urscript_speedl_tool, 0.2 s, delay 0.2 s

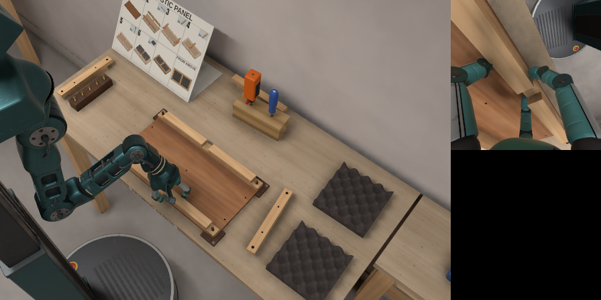R -184 1318 693, -2 100 -2, -98 -2 19, 63, tips 0 -53 153, 12 7 155, -46 27 153. Base. Camera 1351, 0 84 55, 100 0 0

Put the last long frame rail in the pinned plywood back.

speedl(in_tool([0.000, 0.000, 0.000, 0.00, 0.00, 0.00]), a=5)
rq_move(73)
set_thumb([0.000, -0.025, -0.005])
set_index([0.019, 0.008, -0.003])
set_middle([-0.026, 0.011, -0.004])
set_base([0.000, 0.000, 0.00])
